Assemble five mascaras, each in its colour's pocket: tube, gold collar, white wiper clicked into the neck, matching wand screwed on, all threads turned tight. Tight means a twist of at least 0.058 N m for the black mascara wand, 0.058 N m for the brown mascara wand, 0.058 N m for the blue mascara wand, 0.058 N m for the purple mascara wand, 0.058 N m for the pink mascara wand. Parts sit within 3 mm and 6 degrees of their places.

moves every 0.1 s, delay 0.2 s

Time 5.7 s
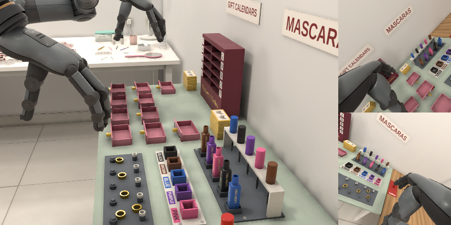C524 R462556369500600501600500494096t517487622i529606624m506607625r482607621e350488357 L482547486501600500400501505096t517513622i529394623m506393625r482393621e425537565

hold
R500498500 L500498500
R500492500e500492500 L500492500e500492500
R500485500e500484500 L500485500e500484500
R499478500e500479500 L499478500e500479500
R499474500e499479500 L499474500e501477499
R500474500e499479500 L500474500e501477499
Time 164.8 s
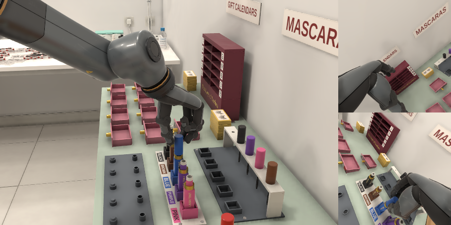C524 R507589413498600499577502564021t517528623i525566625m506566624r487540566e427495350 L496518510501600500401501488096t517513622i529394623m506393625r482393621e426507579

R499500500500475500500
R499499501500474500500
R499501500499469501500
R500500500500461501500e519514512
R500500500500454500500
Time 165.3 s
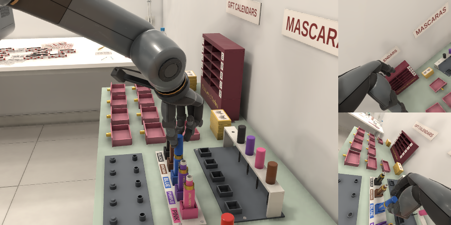C524 R507588413499600499539501592021t517528623i525566625m506566624r487540566e432497354 L496518510501600500401501488096t517513622i529394623m506393625r482393621e426507579

R500500500500449500500
R500501500500447501500e532520529
R501500500500447501500
R501500500500446500500e529511536
R500501499499446500500
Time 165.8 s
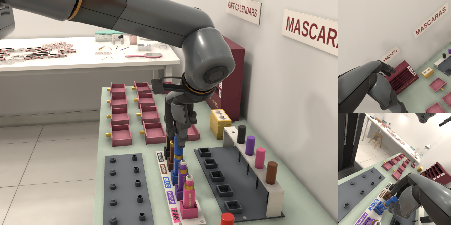C524 R507588413499600500452499588021t517528623i525566625m506566624r487540566e448506366 L496518510501600500401501488096t517513622i529394623m506393625r482393621e426507579

R500500499498446500500
R500500499499447500500e517505529
R501500499499447500500
R501500499499446499500e509498516
R501500500499449499500
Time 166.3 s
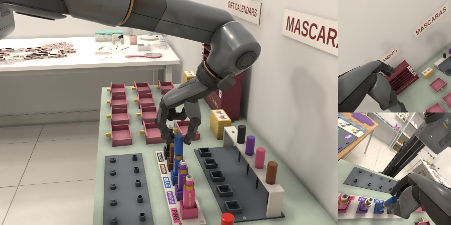C524 R507588413499600501400499508021t517528623i525566625m506566624r487540566e458510382 L496518510501600500401501488096t517513622i529394623m506393625r482393621e426507579

R501500500499456499500
R500500500499468499500e500494499
R500500500499483500500
hold
hold
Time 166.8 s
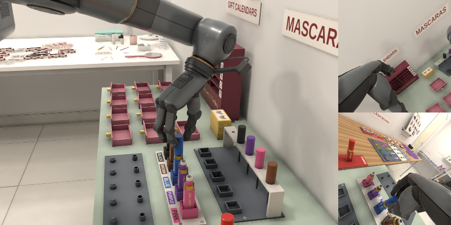C524 R507588413499600500423499436021t517528623i525566625m506566624r487540566e459507383 L496518510501600500401501488096t517513622i529394623m506393625r482393621e427507578

hold
Rt500504500i500495500m500496500
Rt500505500m500495500
Ri499495500m500495500
Rt500504500i499494500m500495500
